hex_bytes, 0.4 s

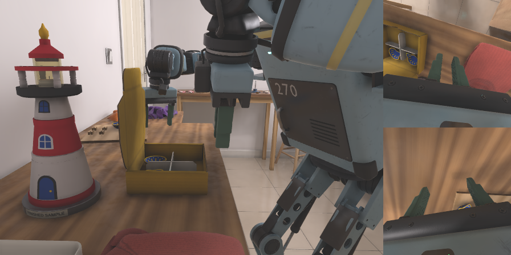R -115 199 852, -7 99 8, -89 -3 -46, 76. L 49 109 384, -1 96 26, 0 26 -96, 20. Base. Camera 287, 0 25 97, 100 -1 0

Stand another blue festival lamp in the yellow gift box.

34691484E84E8AD9E04F2800800800800800800D1B800800800
